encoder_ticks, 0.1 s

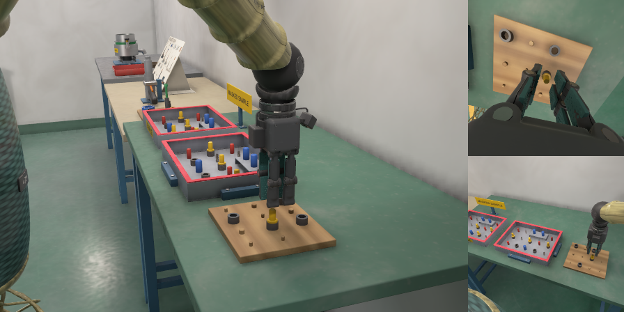R joints 140 28 37 112 -53 -58 44, 674 -134 83, 0 1 -100, 15 -99 -1, 27. Torso joints 482. Camera 480 -945 428, 14 94 -31, 99 -15 -2
3637,2372,2473,3324,1446,1388,2546,27,482

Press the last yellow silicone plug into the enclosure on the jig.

3634,2370,2467,3325,1441,1394,2546,27,482
